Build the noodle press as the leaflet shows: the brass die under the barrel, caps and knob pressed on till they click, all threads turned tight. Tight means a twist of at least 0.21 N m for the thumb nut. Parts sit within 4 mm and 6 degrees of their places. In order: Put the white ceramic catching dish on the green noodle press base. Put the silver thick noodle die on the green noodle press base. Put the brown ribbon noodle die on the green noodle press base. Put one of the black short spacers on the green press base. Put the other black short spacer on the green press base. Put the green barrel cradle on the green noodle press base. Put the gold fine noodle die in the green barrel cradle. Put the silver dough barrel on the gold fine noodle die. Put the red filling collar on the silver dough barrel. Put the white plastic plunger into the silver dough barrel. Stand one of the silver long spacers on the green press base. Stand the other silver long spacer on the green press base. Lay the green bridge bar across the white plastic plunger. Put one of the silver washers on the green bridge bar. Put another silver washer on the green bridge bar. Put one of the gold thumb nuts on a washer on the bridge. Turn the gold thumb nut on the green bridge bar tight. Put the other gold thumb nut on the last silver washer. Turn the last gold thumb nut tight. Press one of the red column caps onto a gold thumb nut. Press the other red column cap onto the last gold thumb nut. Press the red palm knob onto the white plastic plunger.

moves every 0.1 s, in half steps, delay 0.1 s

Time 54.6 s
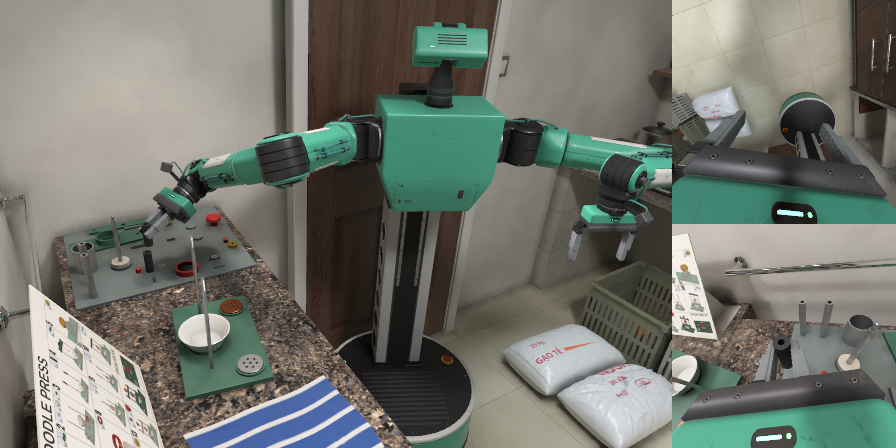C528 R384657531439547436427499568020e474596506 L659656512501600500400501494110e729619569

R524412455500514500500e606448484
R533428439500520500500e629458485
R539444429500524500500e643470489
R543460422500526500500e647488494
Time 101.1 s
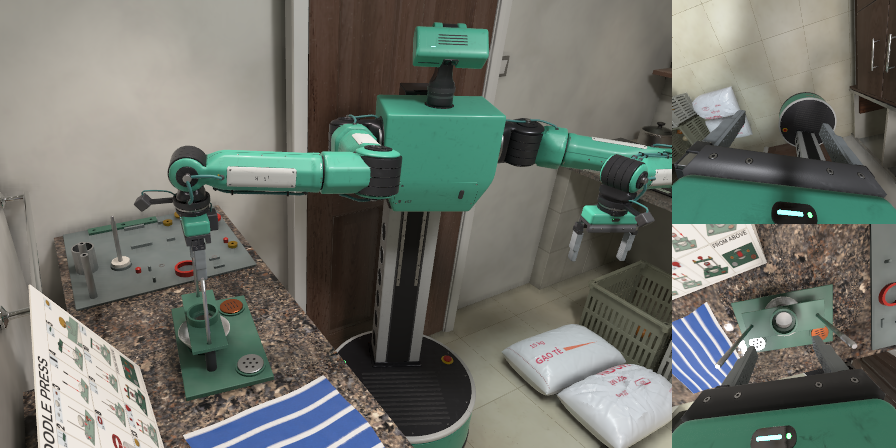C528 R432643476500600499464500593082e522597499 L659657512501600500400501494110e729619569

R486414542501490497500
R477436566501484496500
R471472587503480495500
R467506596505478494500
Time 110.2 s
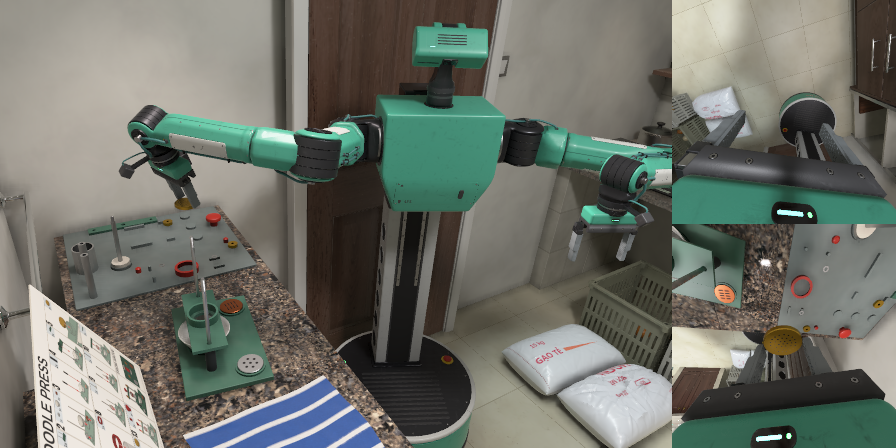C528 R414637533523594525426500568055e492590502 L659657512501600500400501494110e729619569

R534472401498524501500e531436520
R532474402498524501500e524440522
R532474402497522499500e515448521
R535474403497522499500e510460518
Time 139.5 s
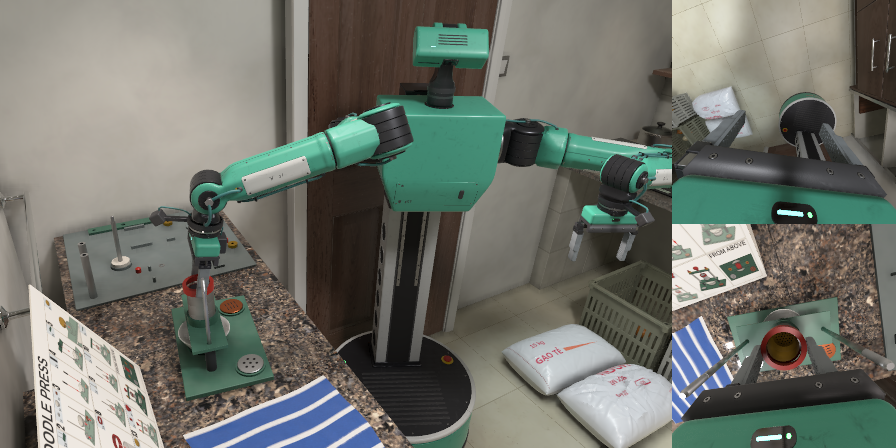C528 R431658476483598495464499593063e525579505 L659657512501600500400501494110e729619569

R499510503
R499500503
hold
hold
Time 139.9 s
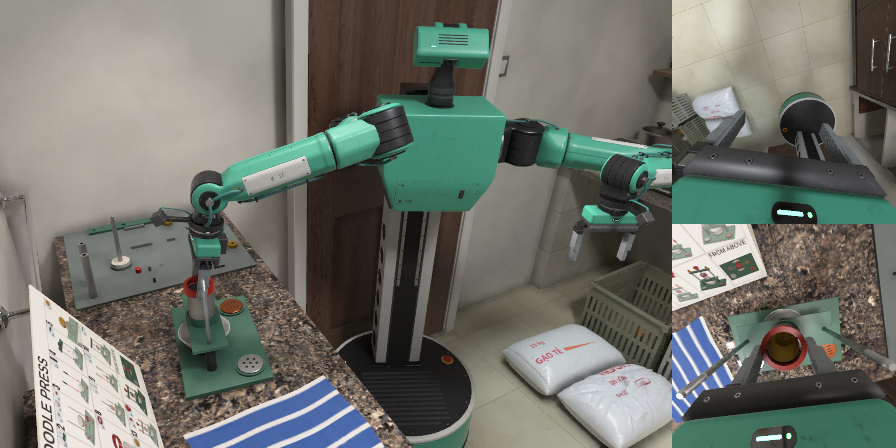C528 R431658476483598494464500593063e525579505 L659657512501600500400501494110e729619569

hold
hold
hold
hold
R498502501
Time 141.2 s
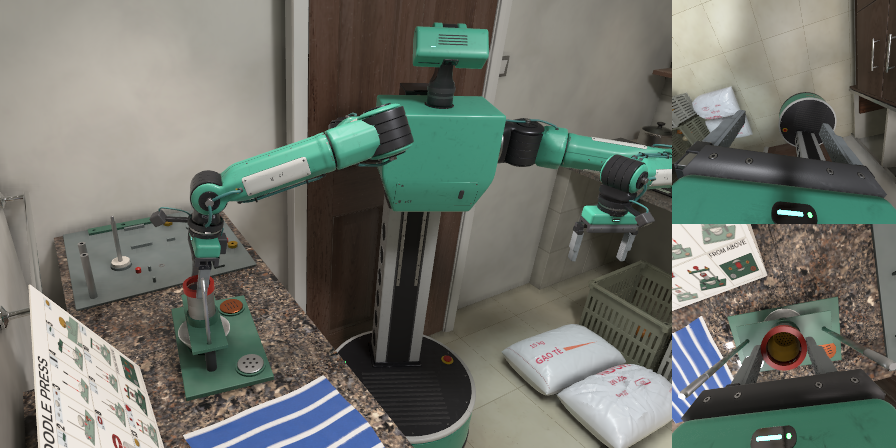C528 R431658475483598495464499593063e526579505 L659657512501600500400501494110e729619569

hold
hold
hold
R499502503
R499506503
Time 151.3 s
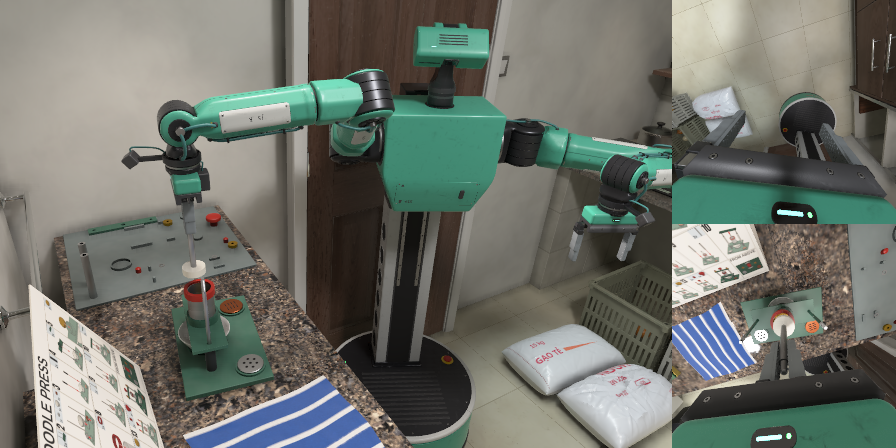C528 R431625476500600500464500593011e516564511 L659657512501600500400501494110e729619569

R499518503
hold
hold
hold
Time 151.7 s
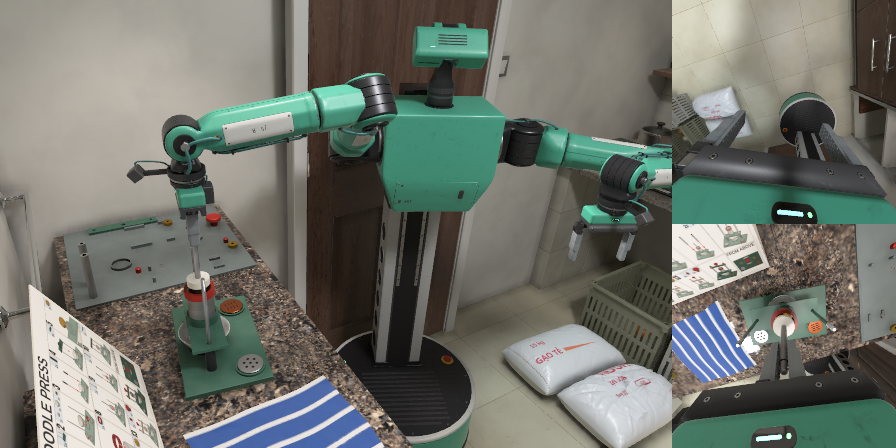C528 R432630476500600500464500593011e517566511 L659656512501600500400501494110e729619569

hold
R497500503
hold
hold
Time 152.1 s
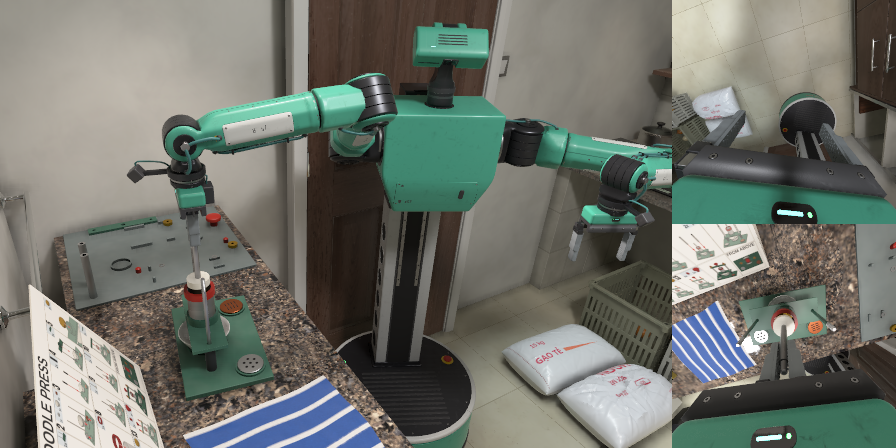C528 R432630476500600500464500593011e517566511 L659657512501600500400501494110e729619569

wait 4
R499502503
R499506504
R499508504
R499508503
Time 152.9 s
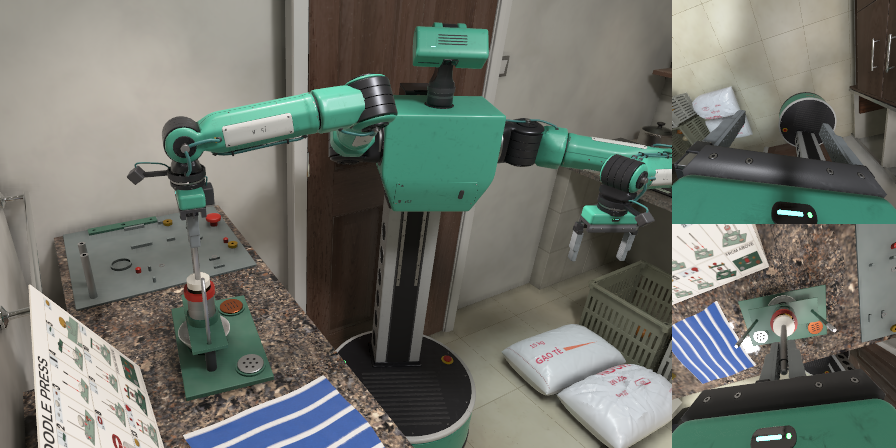C528 R432631476500600500464500593011e517566510 L659657512501600500400501494110e729619569

R499508503
R499508503
R499508504
R499508504
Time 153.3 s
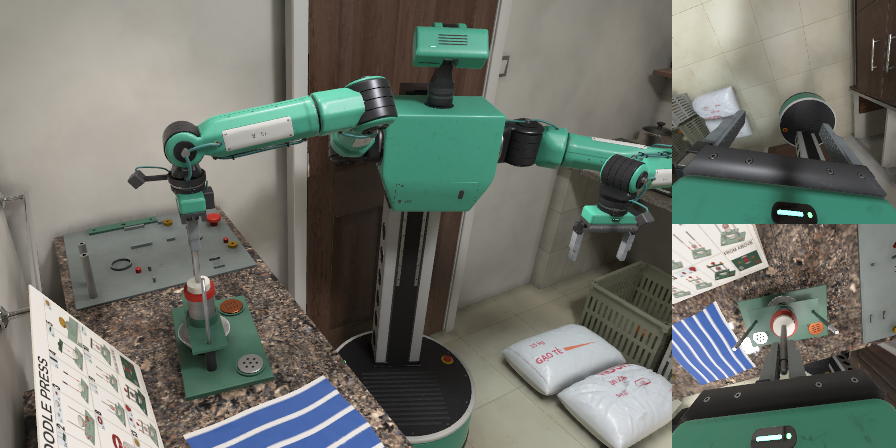C528 R432633476500600500464500593011e517567510 L659657512501600500400501494110e729619569

R499508503
R499508503
R499506503
hold
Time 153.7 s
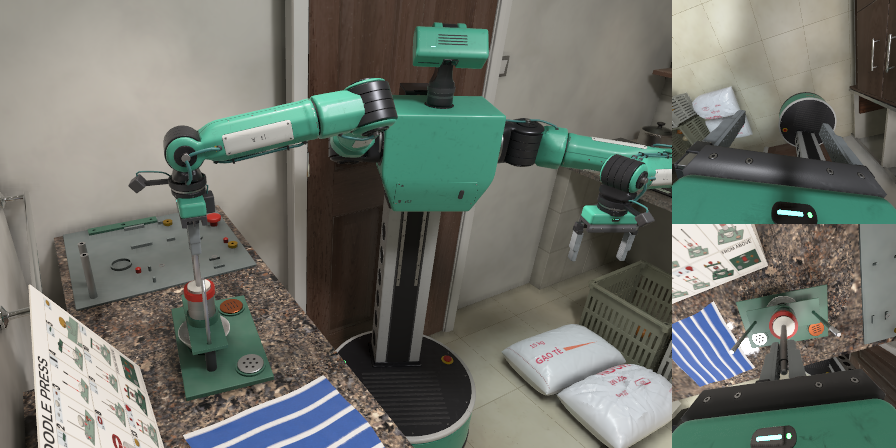C528 R432636476500600500464500593011e517568509 L659657512501600500400501494110e729619569

hold
R499498503
hold
R499508503
R499524503
R501540502
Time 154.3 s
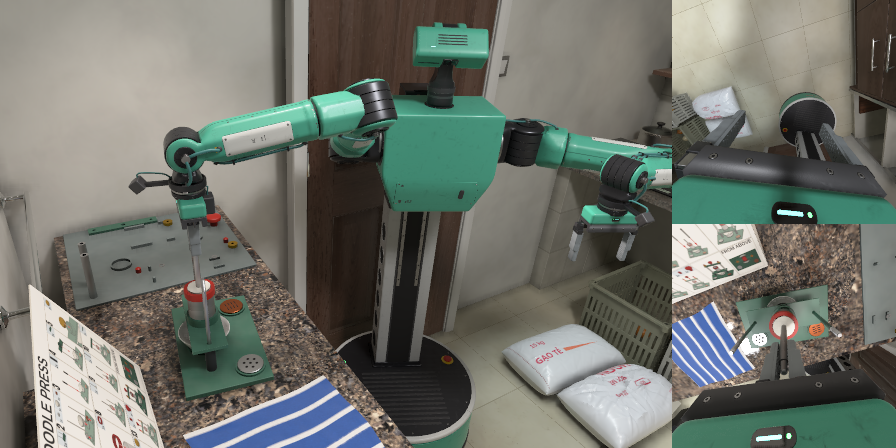C528 R432637476500600500464500593011e517568509 L659656512501600500400501494110e729619569

R501552502
R501552504
R499542504
R499524504
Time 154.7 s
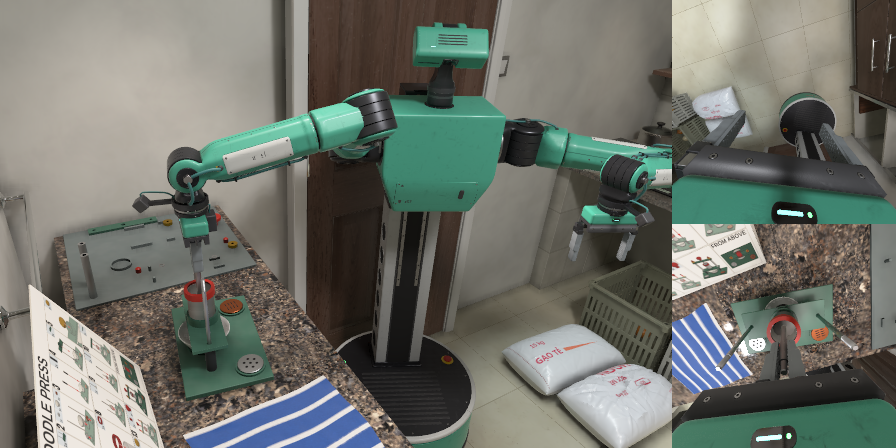C528 R432647476500600500464500593011e517573507 L659657512501600500400501494110e729619569

R499508504
hold
hold
hold
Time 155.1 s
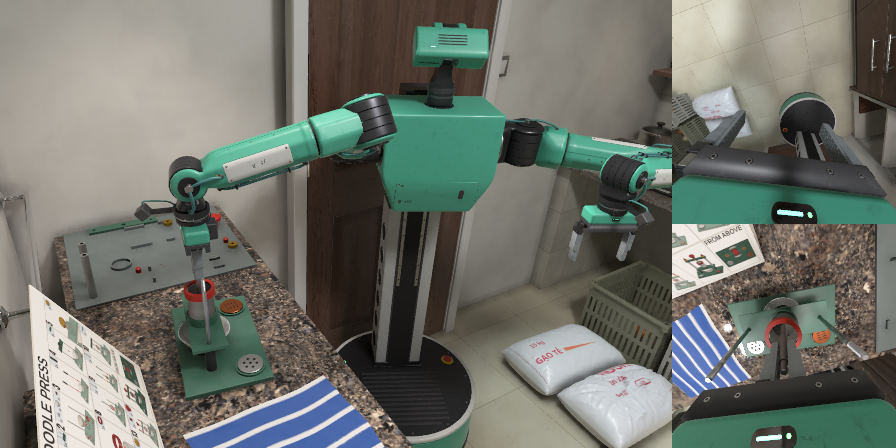C528 R432651476500600500464500593011e517575506 L659657512501600500400501494110e729619569

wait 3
R500502500
R500506500
hold
hold
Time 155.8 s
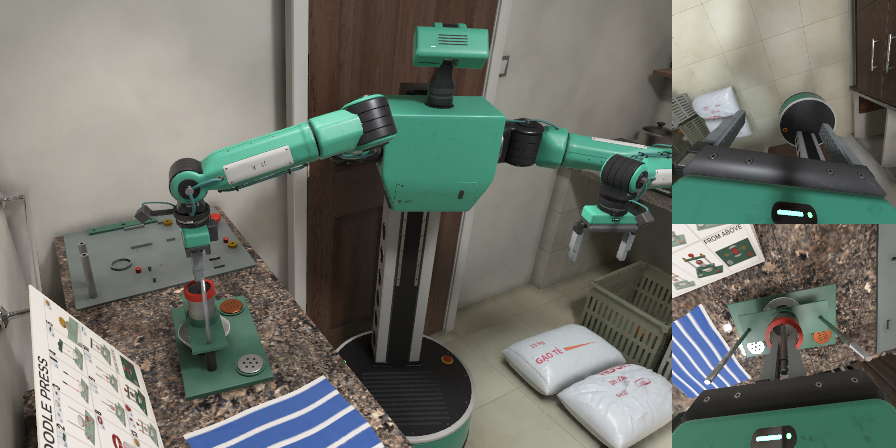C528 R432651476500600500464500593011e517575506 L659657512501600500400501494110e729619569

R499500503
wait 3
R499500503500500500533
hold
hold
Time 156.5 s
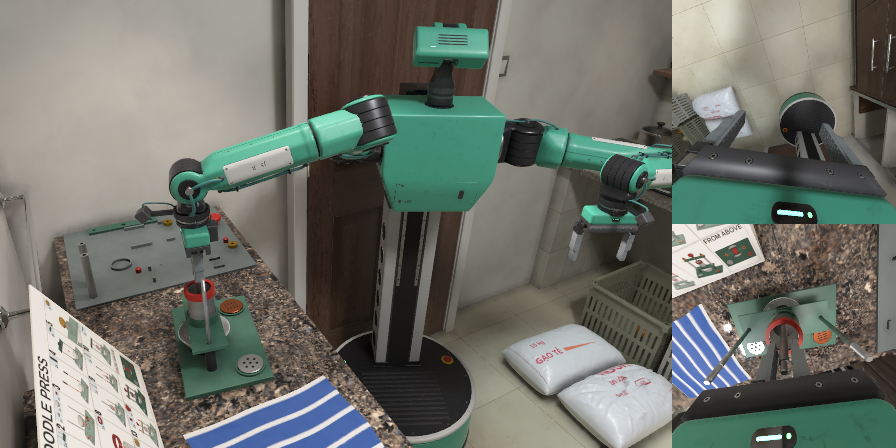C528 R432652476500600500464500593030e517575506 L659657512501600500400501494110e729619569

hold
R499488503
R499468503
R499444503
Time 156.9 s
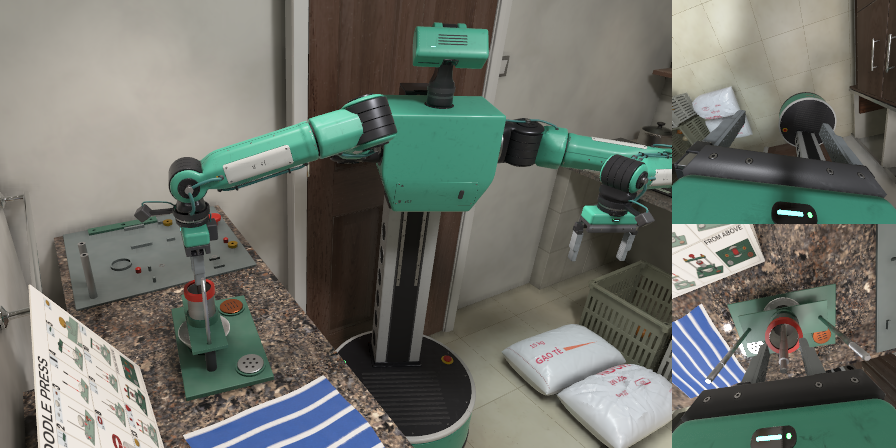C528 R432650476500600500464500593044e517575506 L659657512501600500400501494110e729619569

R499424503
R483424512500504500500
R455440529500512500500
R428470546500520500500
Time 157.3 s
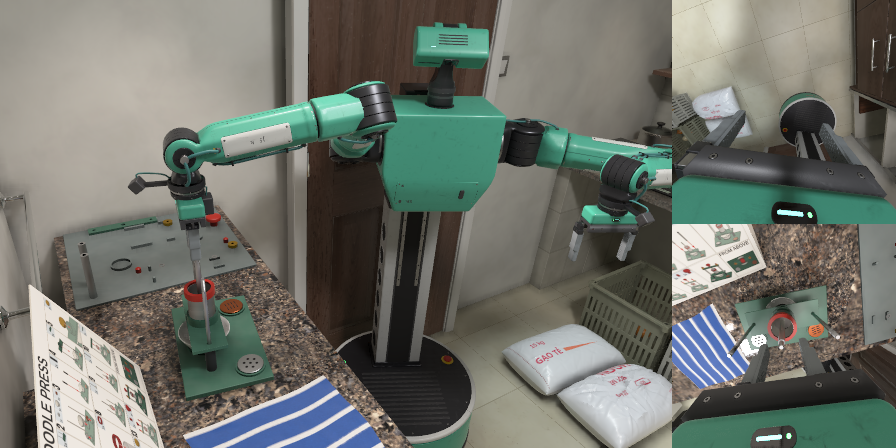C528 R430635477500600500466500594044e517569509 L659657512501600500400501494110e729619569

R414506554500524500500e431500501
R410528560500524500500
R410532560500526500500
R412532559500526500500
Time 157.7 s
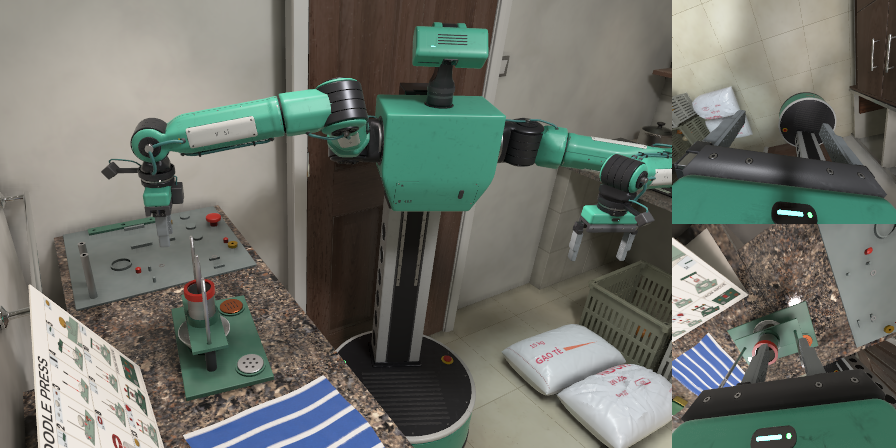C528 R409638490500600500486500599044e498569509 L659656512501600500400501494110e729619569

R412532559500524500500
R410532560498524501500
R412532559499526503500
R412532559501526502500
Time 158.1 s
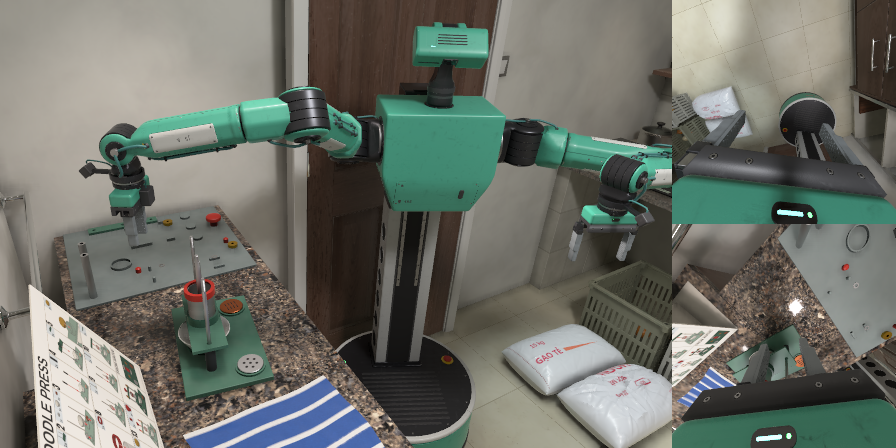C528 R391644501501600500503500600044e484573510 L659656512501600500400501494110e729619569

R414532559500524500500
R412530559498524501500
R412530559499526503500
R414530560501526502500
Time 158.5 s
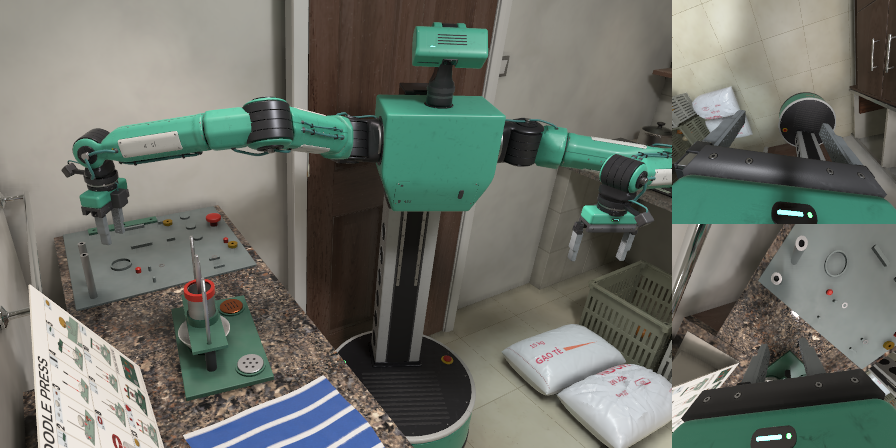C528 R372651513501600500522500598044e465580515 L659656512501600500400501494110e729619569

R415530558500524500500
R419528555498522501500
R430526549499520503500
R445518538501518502500
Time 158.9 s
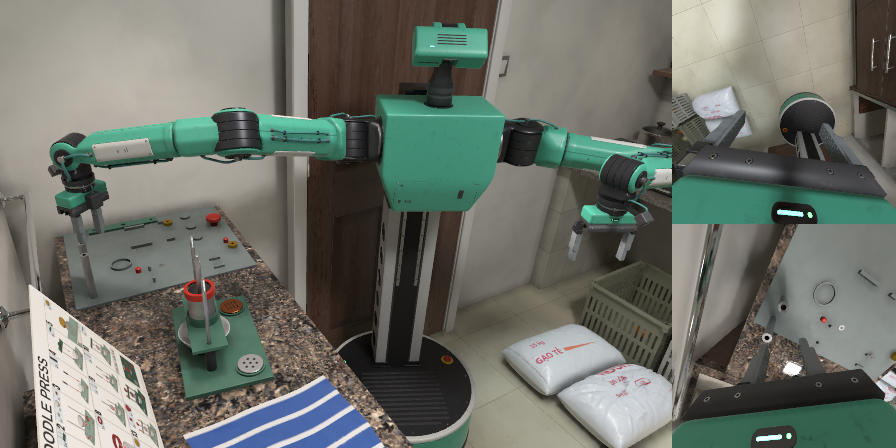C528 R353658525501600500539500592044e447589525 L659656512501600500400501494110e729619569

R460512527501514502500
R476506518
R492500509498502501500
hold
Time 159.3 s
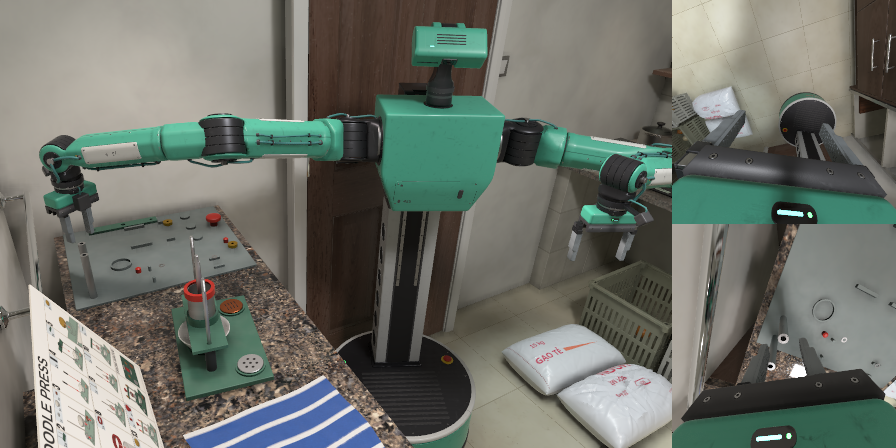C528 R345661530500600500546500589044e438595532 L659656512501600500400501494110e729619569

hold
hold
R501498502
R501500504
R501512504
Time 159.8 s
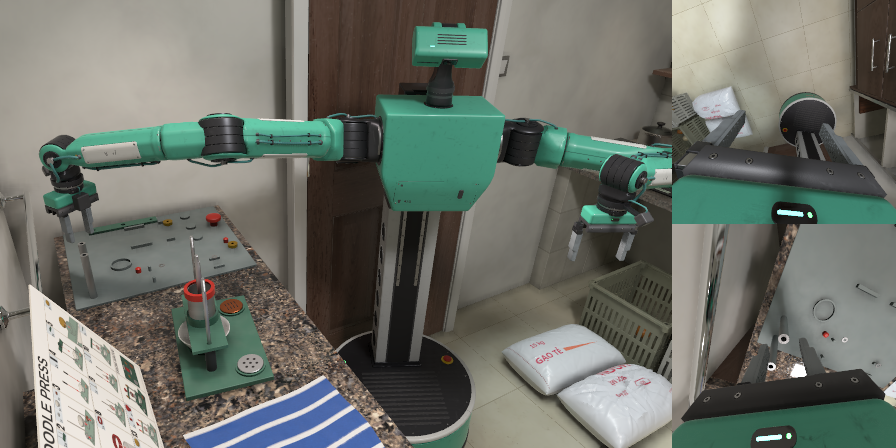C528 R345661530500600500546500589044e437595532 L659656512501600500400501494110e729619569

R501526502
R501538502
R501542502
R501536504
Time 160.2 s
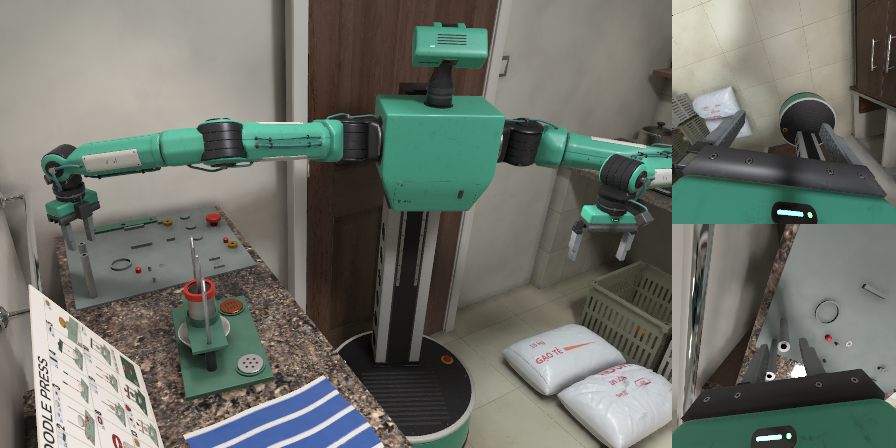C528 R345668530500600500546500589044e436598532 L659656512501600500400501494110e729619569

R503526503
R503512503
hold
hold
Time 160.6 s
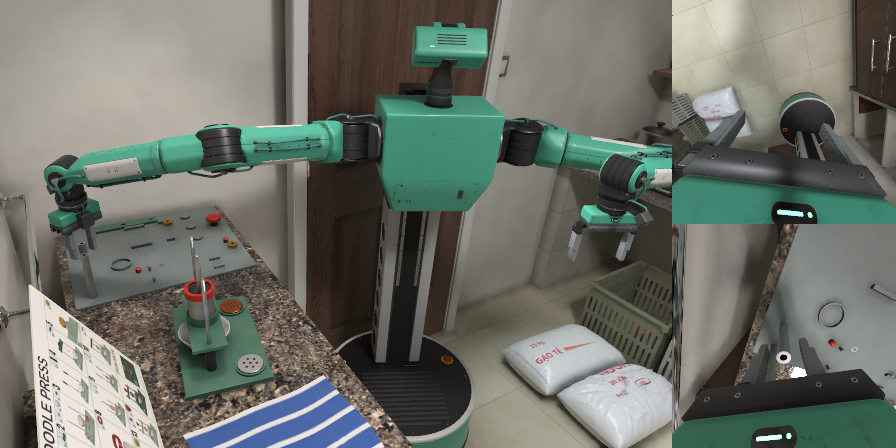C528 R345674530500600500546500589044e436601532 L659656512501600500400501494110e729619569

hold
hold
R503496501
R504496501
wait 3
R503496501502500499460
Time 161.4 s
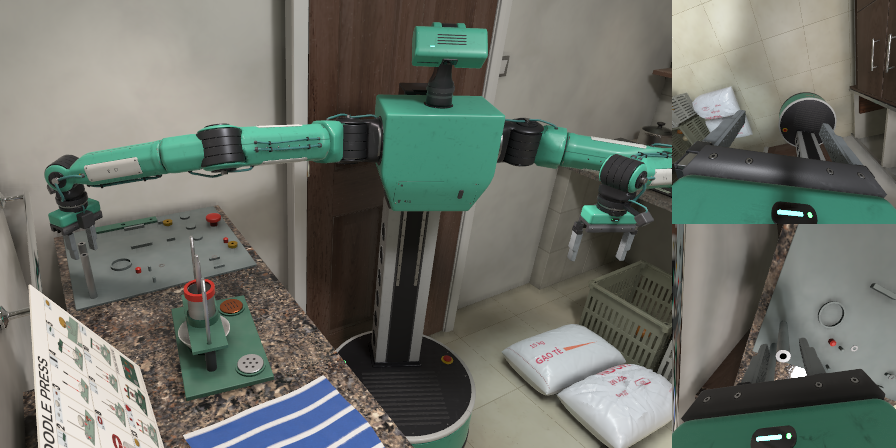C528 R345674530500600500546500589044e436601532 L659656512501600500400501494110e729619569

R503496501502500499460
R501496504501500502468
hold
hold
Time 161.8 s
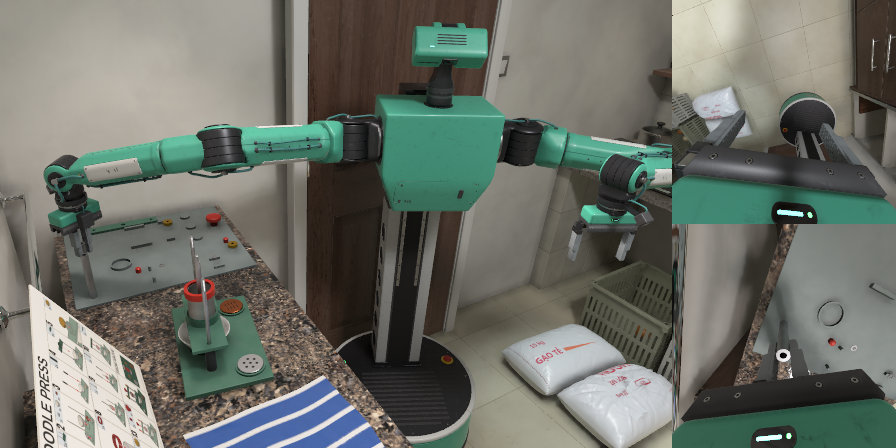C528 R345673530500600501546499589017e436601532 L659656512501600500400501494110e729619569

R501498504500500500500
hold
hold
R503478501
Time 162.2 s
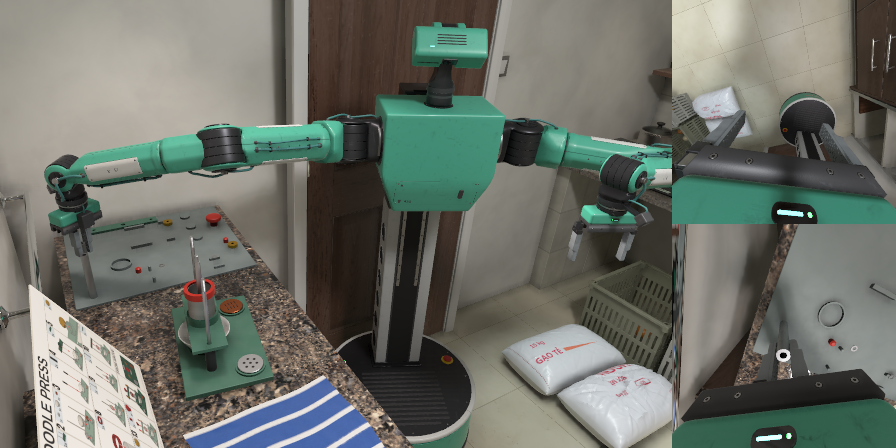C528 R345673530500600500546500589017e436601532 L659656512501600500400501494110e729619569

R503454501
R503432501
R504416501
R508402498500498500500
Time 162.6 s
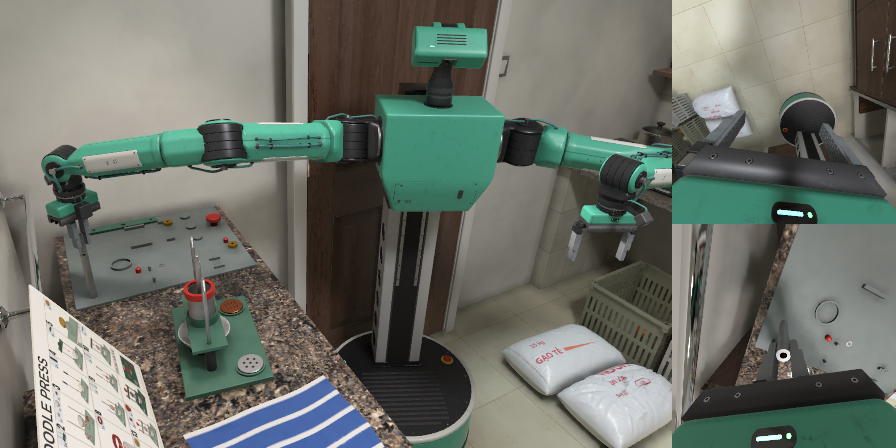C528 R345665530500600501546499589017e437597532 L659656512501600500400501494110e729619569

R514396491500496500500e514448504
R528398481500494500500
R543406470500490500500
R558420459500486500500
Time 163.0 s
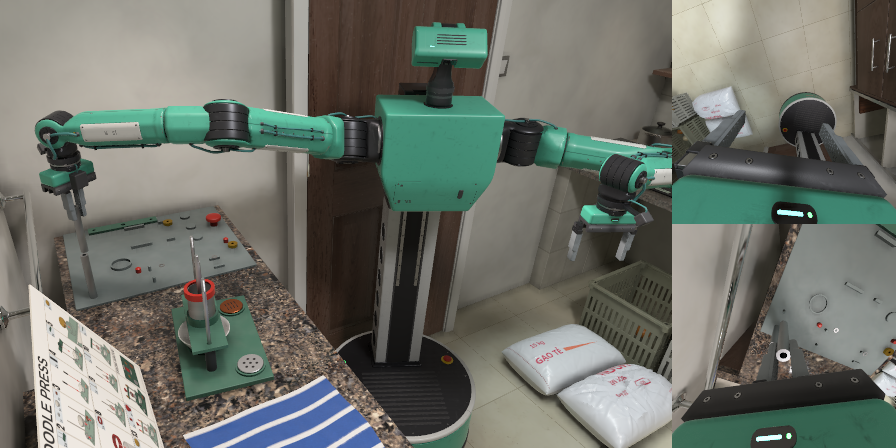C528 R350641527500600500543500590017e444583530 L659656512501600500400501494110e729619569

R568434449500482500500
R577448444500480500500
R582460441499480498500
R583468438499480498500
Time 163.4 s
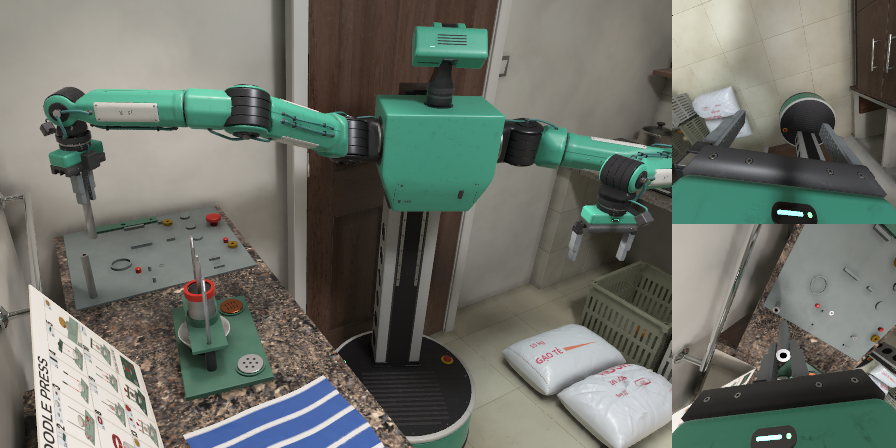C528 R365628515499600500530500595017e460574522 L659656512501600500400501494110e729619569

R583472438500478500500
R583472438500478500500
R583470436502480499500
R583470436499480498500
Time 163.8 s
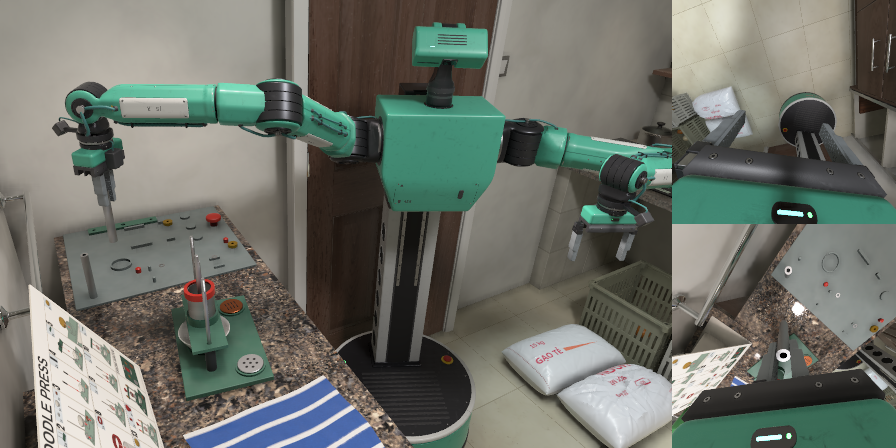C528 R381623503499600500516500599017e473571516 L659656512501600500400501494110e729619569

R583470438499478498500
R581470439500478500500e567484487
R583472438500478500500
R583472438499480498500
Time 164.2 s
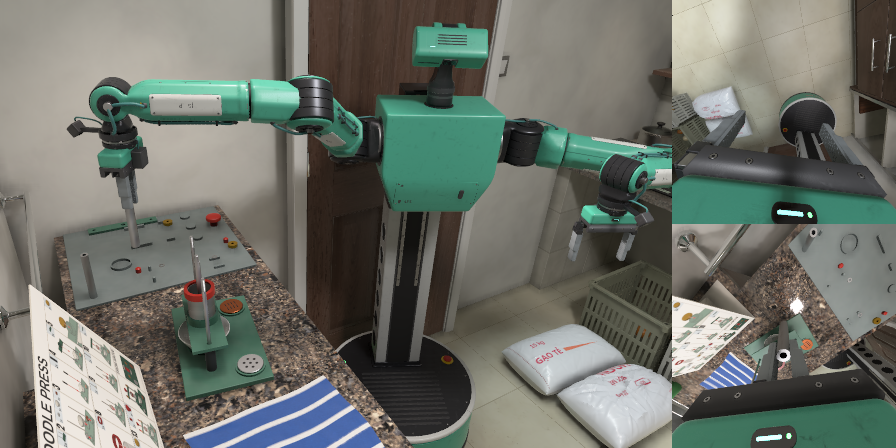C528 R399617489500600500500500600017e489568512 L659656512501600500400501494110e729619569

R581470437499480498500
R581470437500478500500
R581472439500478500500
R581476439499478498500
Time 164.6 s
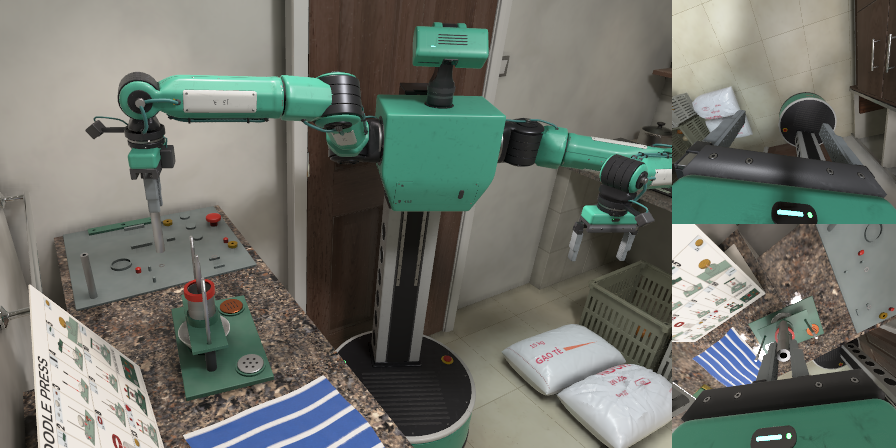C528 R417611474500600500484500599017e502566511 L659656512501600500400501494110e729619569

R580480439499480498500
R571490444500482500500
R559502454498484501500
R541514470497490499500
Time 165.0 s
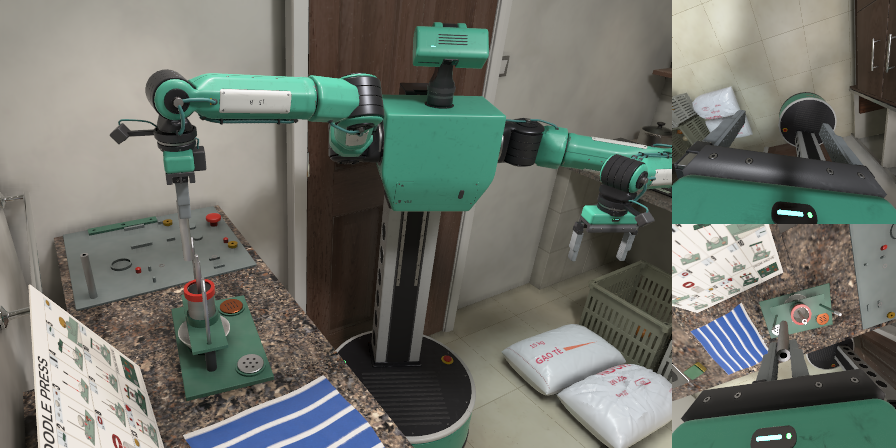C528 R436607460499600500468499595017e514567510 L659657512501600500400501494110e729619569

R521522487499494498500
R505516496
hold
hold
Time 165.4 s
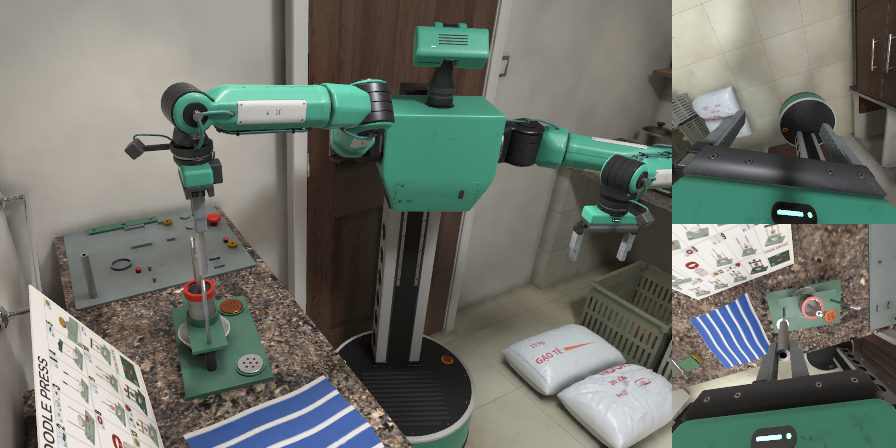C528 R441611456500600500464500593017e516568509 L659657512501600500400501494110e729619569

hold
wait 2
R497498505
R495500506
hold
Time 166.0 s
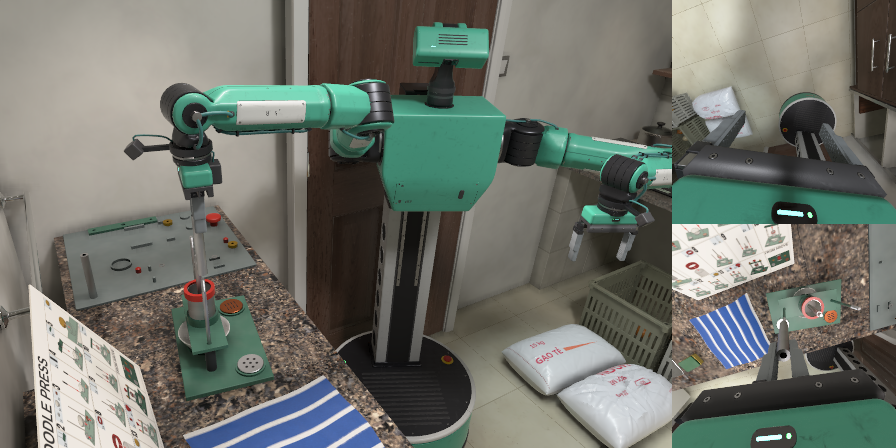C528 R440611456500600500464500593017e516568509 L659657512501600500400501494110e729619569

hold
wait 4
R499500503
R497504503
R497508503
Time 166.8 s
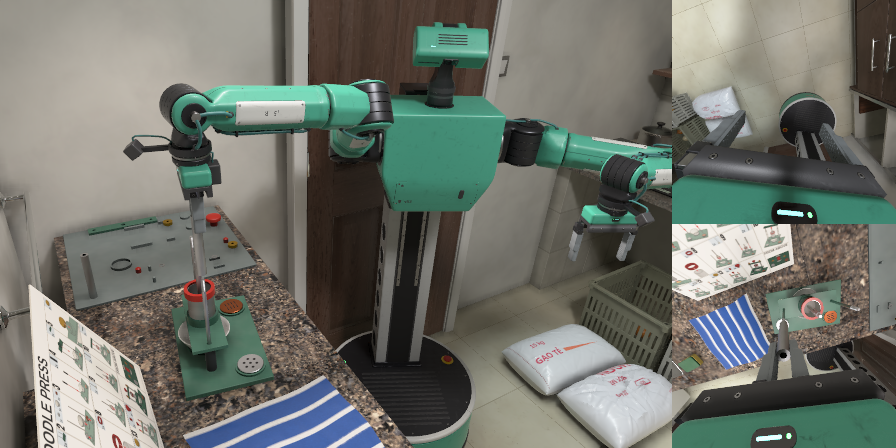C528 R440612457500600500464500593017e516569509 L659657512501600500400501494110e729619569

R499508503
R499508503
R499508503
R499508503e498500501
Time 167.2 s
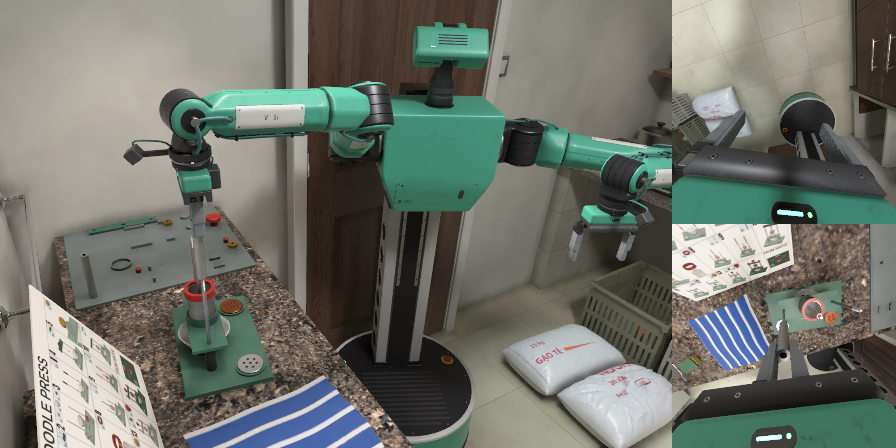C528 R440613457500600500464500593017e516569509 L659657512501600500400501494110e729619569

R499508503
R499506504
R499508504
R499506503
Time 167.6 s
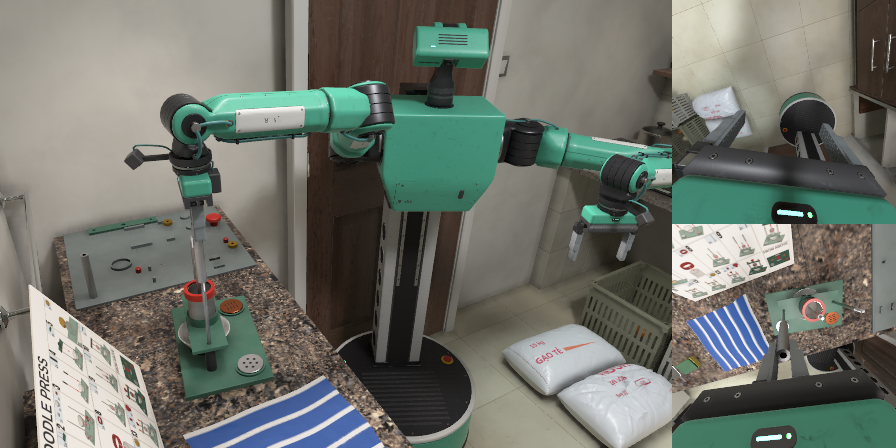C528 R440615457500600500464500593017e516569509 L659656512501600500400501494110e729619569

hold
hold
hold
R499522504
R499542504
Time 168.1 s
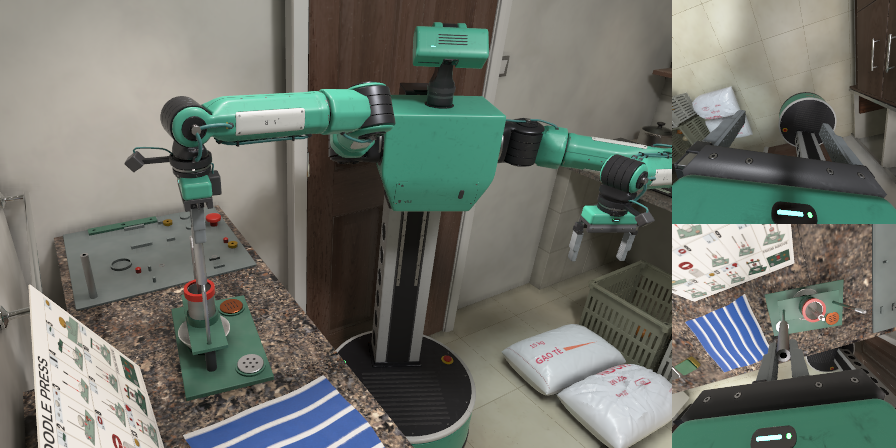C528 R440616456500600500464500593017e516569508 L659657512501600500400501494110e729619569

R499532503
R499510503
hold
hold
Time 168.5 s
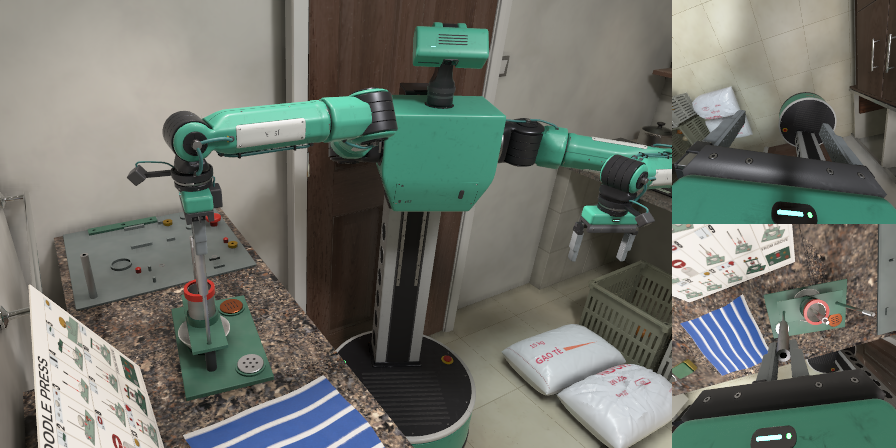C528 R440623456500600500464500593017e518572507 L659657512501600500400501494110e729619569

hold
R499502503
R499516503
R499534503
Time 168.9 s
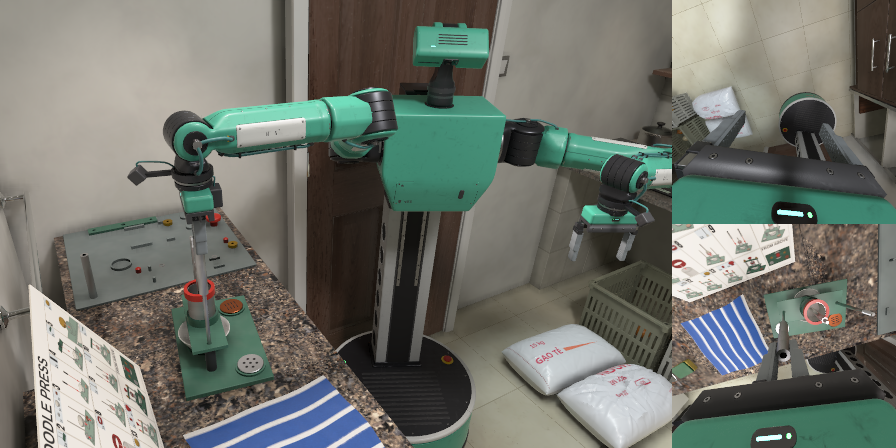C528 R440623457500600500464500593017e518572507 L659657512501600500400501494110e729619569

R499552503
R499564504
R499572504
R499572504
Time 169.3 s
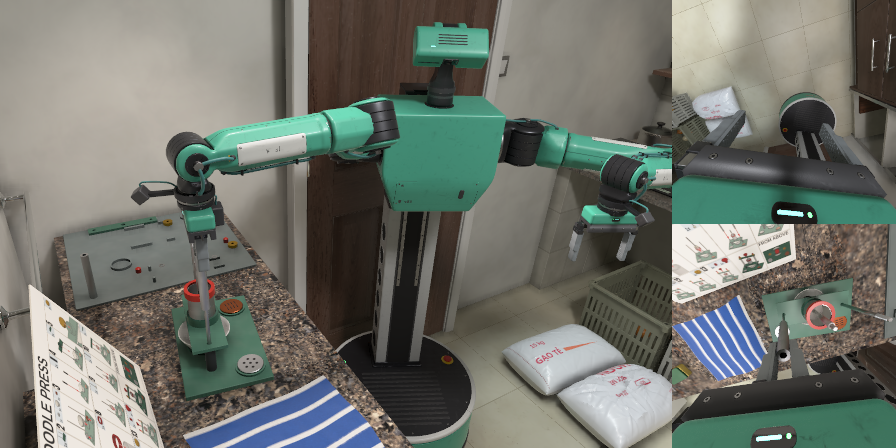C528 R440634457500600500464500593017e519577505 L659657512501600500400501494110e729619569

R497570505
R497562505
R497548505
R497536505
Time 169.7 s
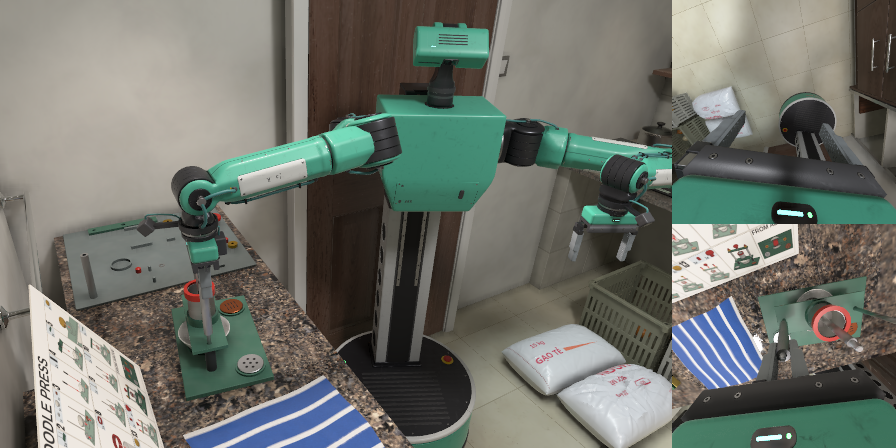C528 R440649456500600500464501593017e520584502 L659657512501600500400501494110e729619569

R497518505
hold
hold
R499498503
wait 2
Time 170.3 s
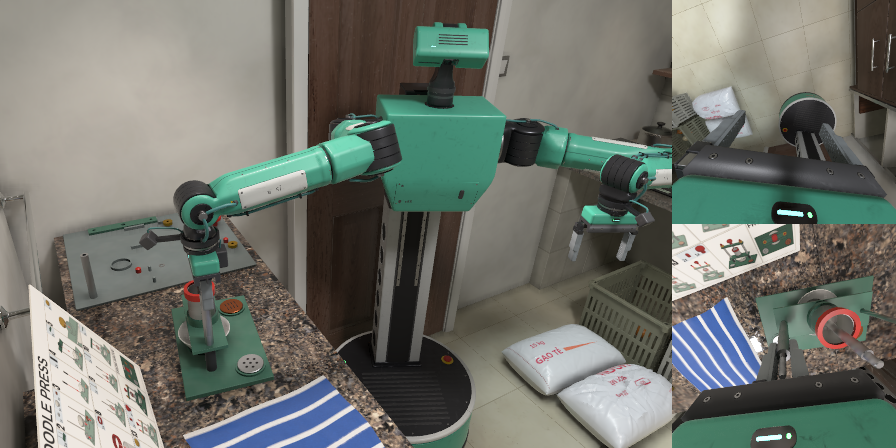C528 R440654456500600500464500593017e520586502 L659657512501600500400501494110e729619569

hold
R499498503500500500527
hold
hold
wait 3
